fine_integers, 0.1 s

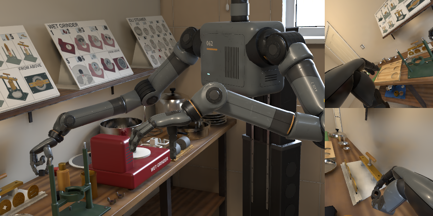R 667 -455 877, 18 38 -91, 92 -40 1, 9, tips 16 27 123, 25 61 125, 6 44 68, -13 41 60. L 532 174 1097, 31 -17 -93, -85 38 -36, 96, tips 17 13 122, 29 -106 123, 6 -107 125, -18 -107 121. Base. Camera 1118 1150 1473, -52 -82 -22, -84 54 -4
66671,-45457,87686,-23959,-15683,-5354,921,1628,2661,12326,2473,6070,12510,560,4394,6804,-1334,4130,6022,53150,17445,109743,-15882,24625,-4758,9600,1689,1264,12196,2906,-10598,12349,560,-10692,12459,-1799,-10700,12100,0,0,0

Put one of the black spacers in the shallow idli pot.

68368,-42355,90625,-24237,-15105,-7170,0,1731,3361,12227,2373,5319,12310,560,4394,6654,-1334,4180,5872,53229,17488,109690,-15888,24625,-4753,9600,1683,1261,12197,2905,-10594,12350,560,-10686,12460,-1800,-10705,12098,3,0,1
